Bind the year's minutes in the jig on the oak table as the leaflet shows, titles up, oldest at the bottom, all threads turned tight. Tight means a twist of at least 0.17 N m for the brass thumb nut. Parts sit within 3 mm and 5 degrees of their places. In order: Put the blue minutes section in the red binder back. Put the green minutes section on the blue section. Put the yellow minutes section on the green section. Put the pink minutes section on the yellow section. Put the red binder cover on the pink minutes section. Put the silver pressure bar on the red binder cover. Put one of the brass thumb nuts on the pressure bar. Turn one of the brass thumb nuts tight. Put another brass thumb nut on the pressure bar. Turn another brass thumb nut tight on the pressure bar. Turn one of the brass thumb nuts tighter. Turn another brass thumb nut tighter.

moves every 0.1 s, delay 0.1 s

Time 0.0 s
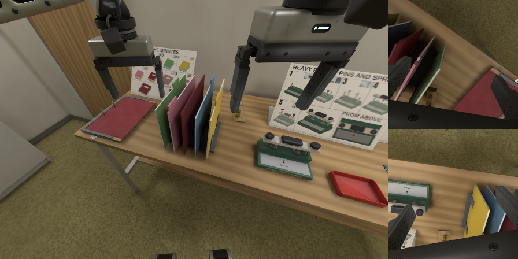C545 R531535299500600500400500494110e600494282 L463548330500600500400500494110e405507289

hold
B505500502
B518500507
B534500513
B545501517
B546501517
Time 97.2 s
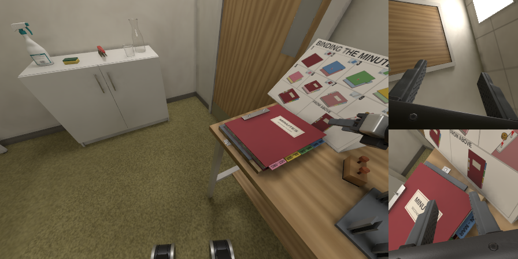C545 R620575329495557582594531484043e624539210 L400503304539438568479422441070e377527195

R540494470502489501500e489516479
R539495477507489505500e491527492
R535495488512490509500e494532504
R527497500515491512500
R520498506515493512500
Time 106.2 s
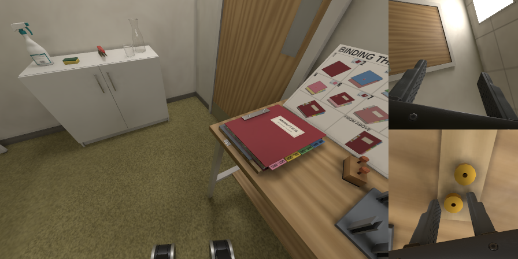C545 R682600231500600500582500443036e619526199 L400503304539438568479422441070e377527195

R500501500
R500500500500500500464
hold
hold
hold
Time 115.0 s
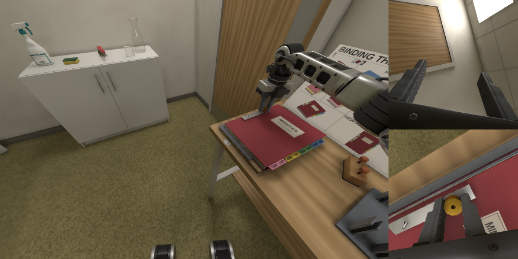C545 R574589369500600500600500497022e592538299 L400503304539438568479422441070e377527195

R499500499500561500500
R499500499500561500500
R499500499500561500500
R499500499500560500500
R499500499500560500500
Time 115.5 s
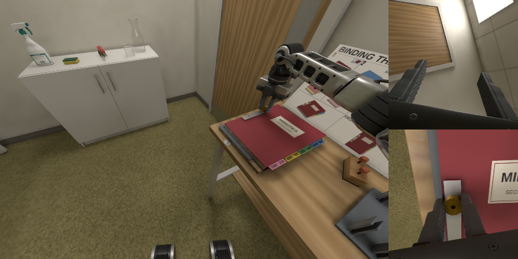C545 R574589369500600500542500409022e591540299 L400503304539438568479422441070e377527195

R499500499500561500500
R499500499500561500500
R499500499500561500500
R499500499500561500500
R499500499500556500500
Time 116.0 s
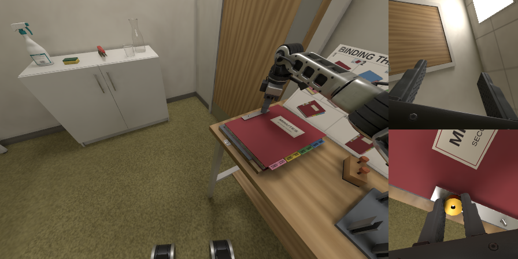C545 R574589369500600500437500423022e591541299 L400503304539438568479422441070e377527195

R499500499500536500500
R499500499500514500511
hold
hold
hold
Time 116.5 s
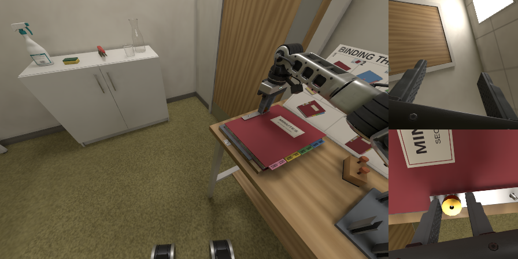C545 R573589369500600500416500446033e591542299 L400503304539438568479422441070e377527195

R501500501500496500500
R501500500500475500500
R500500500500453500500
R500500500500443500500
R500500500500440500500
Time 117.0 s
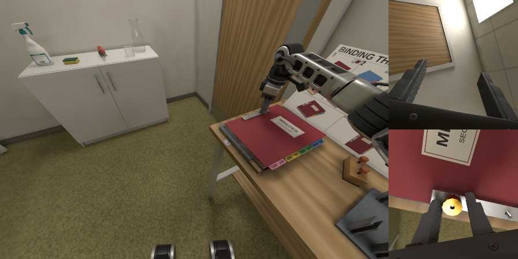C545 R574589369500600500458500409033e591541299 L400503304539438568479422441070e377527195

R500500500500440500500
R500499500500440500500
R500500500500440500500
R500500500500440500500
R500500500499440500500
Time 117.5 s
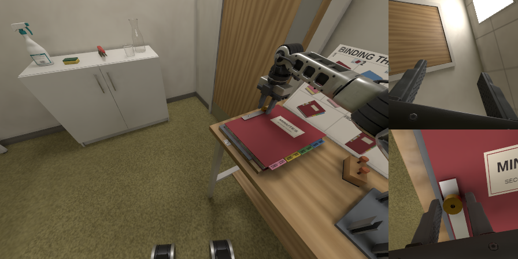C545 R574589369500600500562500422033e592539299 L400503304539438568479422441070e377527195

R500500500499440500500
R500500500500440501500
R501500500500440501500
R500500500500439500500
R499500501500439500500
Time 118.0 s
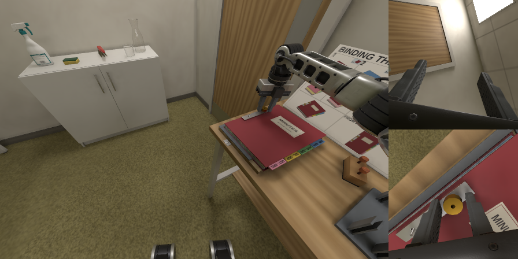C545 R574589369500600500598500521033e592538299 L400503304539438568479422441070e377527195

R500500500500440500500
R501500500500440501500
R500500500500440501500
R500500500500440500500
R500500500500440500500
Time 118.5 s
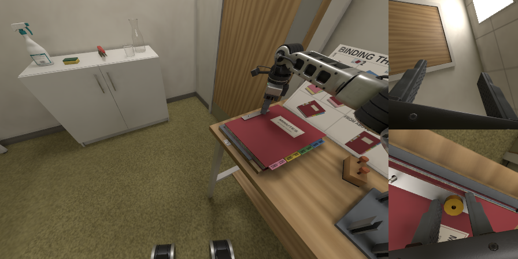C545 R574589369500600500525500597033e592537299 L400503304539438568479422441070e377527195

R500500500500440500500
R500500500500440500500
R500500500500440500500
R500500500500440500500
R500500500500440500500
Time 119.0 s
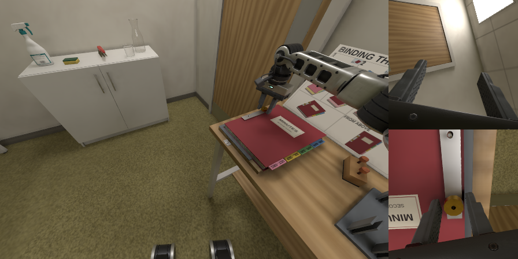C545 R574589369500600500425500566033e592536299 L400503304539438568479422441070e377527195

R500500500499440500500
R500500500499444500500
R499500500500464500500
R500500500500486500467
hold
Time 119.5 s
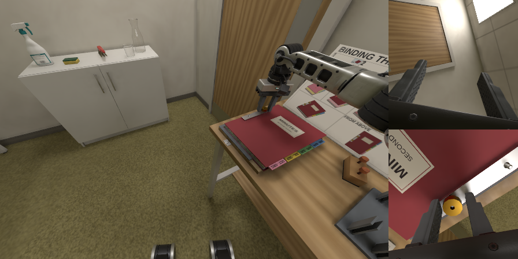C545 R574589369500600500400500495024e592536299 L400503304539438568479422441070e377527195

hold
hold
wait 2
R499500500500525500500
R499500500500550500500
R499500500500559500500
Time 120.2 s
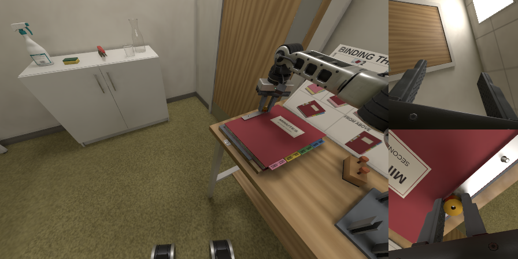C545 R574589369500600500405500530024e592536299 L400503304539438568479422441070e377527195

R500500500500560500500
R500500500500560500500
R500500500500560500500
R500500500500560500500
R500500500500560499500
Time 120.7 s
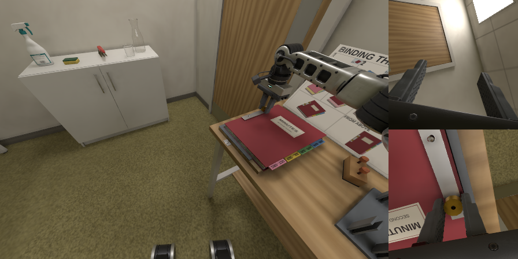C545 R574589369499600500484500599024e592537299 L400503304539438568479422441070e377527195

R500500500500560499500
R500500499500561500500
R500500499500561500500
R500500499500560500500
R500500499500560499500
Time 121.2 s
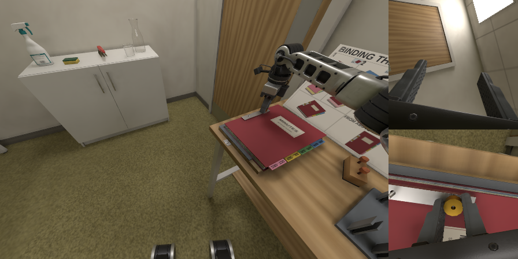C545 R574589369500600500581500558024e592538299 L400503304539438568479422441070e377527195

R500500499500560499500
R500500499500560500500
R499500499500560500500
R499500499500560500500
R499500499500560500500
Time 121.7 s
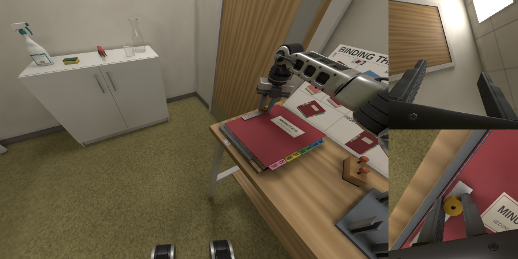C545 R574589369500600500589500454024e592539299 L400503304539438568479422441070e377527195

R499500499500560500500
R499500499500560500500
R499500499500560500500
R499500499500560500500
R499500499500560501500
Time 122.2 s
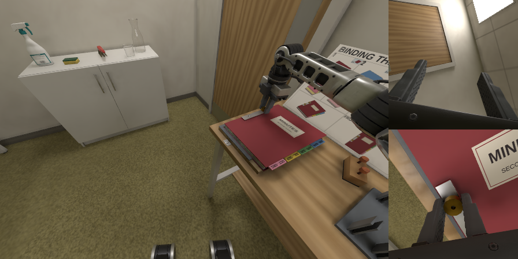C545 R574589369501600500498500400024e591540299 L400503304539438568479422441070e377527195

R499500500500560501500
R499500500500561500500
R499500500500557500500
R499500500500536500500
R499500500500513500510
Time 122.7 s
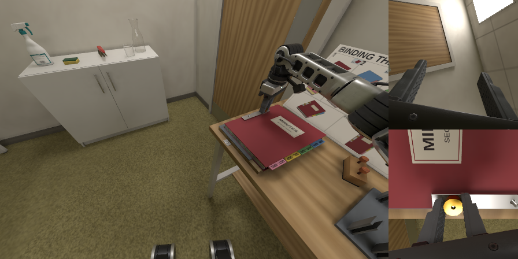C545 R574589369500600500417500445024e591541299 L400503304539438568479422441070e377527195

hold
hold
hold
R501500500500496500500
R500500500500475500500
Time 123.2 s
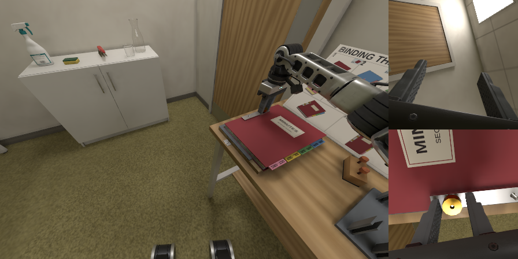C545 R574589369500600500417500445034e591541299 L400503304539438568479422441070e377527195

R500500500500453500500
R500500500500442500500
R501499500500440501500
R500499500500440500500
R500500500500440500500
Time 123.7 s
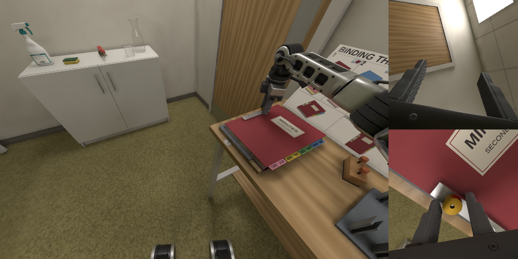C545 R574589369500600500501500400034e591540299 L400503304539438568479422441070e377527195

R500500500500440500500
R501500500500440500500
R500500500500440500500
R500500500500440500500
R500500500500440500500
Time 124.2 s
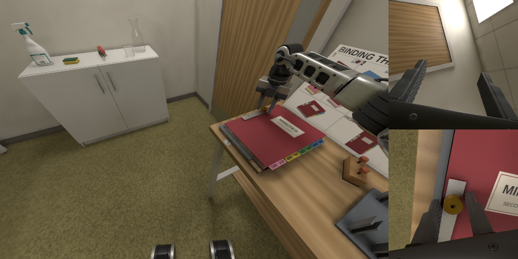C545 R574589369500600500590500456034e592538299 L400503304539438568479422441070e377527195

R500500500500440500500
R500500500500440500500
R500500500500440500500
R500500500500440501500
R500500500499440500500
